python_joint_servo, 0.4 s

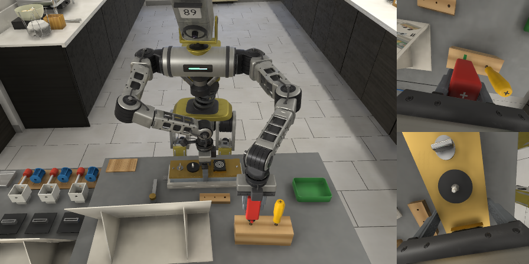R joints 83 5 -112 101 79 -69 4, 325 37 53, 0 0 -100, -100 -9 0, 97. L joints 91 23 -98 50 -85 85 -151, 596 211 175, 0 0 -100, -4 100 0, 42. Torso joints 454. Base. Camera 1195 113 948, -78 -9 -62, -9 100 -3
right.servo_j([1.456, 0.093, -1.950, 1.758, 1.371, -1.211, 0.063])
right.gripper.move(0.097)
left.servo_j([1.582, 0.405, -1.702, 0.876, -1.484, 1.485, -2.639])
left.gripper.move(0.042)
torso.move(0.454)
base.move(0.000, 0.000, 0.000)

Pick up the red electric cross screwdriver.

right.servo_j([1.451, 0.093, -1.953, 1.754, 1.366, -1.209, 0.062])
right.gripper.move(0.087)
left.servo_j([1.582, 0.406, -1.702, 0.879, -1.485, 1.484, -2.637])
left.gripper.move(0.001)
